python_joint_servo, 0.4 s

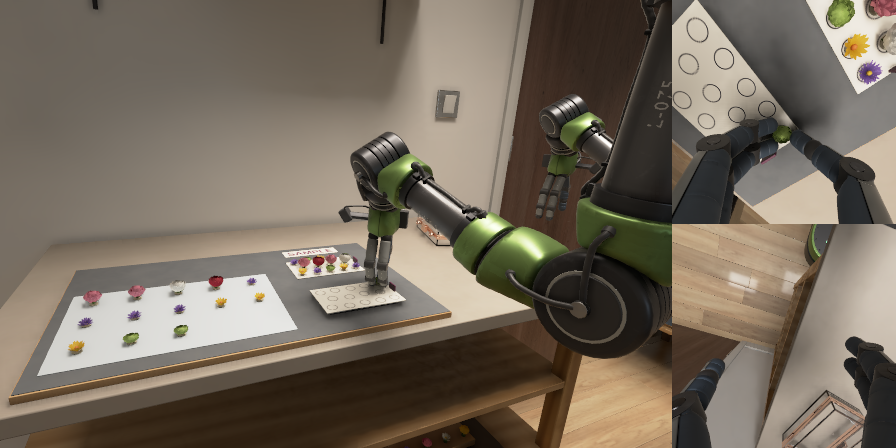R joints -5 16 106 -38 -103 -125, 559 -247 123, -1 0 -100, -42 91 0, 123, tips 0 -71 145, 12 70 146, -12 70 146. L joints 17 -3 115 32 -87 129, 471 277 39, 0 0 -100, 77 -64 0, 11, tips 0 15 145, 12 -15 147, -12 -12 146. Torso joints 627. Base. Camera -140 607 337, 90 -35 -28, -35 -94 4
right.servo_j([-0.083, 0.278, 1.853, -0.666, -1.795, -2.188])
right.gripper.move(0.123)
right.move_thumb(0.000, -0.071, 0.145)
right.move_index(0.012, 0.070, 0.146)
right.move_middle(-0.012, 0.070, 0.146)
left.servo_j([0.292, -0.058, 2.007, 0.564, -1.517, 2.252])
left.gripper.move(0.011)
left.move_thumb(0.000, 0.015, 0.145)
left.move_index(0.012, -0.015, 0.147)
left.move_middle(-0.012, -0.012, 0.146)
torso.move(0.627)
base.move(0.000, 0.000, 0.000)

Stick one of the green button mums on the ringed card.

right.gripper.move(0.124)
right.move_index(0.012, 0.070, 0.147)
right.move_middle(-0.012, 0.070, 0.147)
left.gripper.move(0.015)
left.move_thumb(0.000, 0.017, 0.145)
left.move_index(0.012, -0.017, 0.147)
left.move_middle(-0.012, -0.015, 0.146)
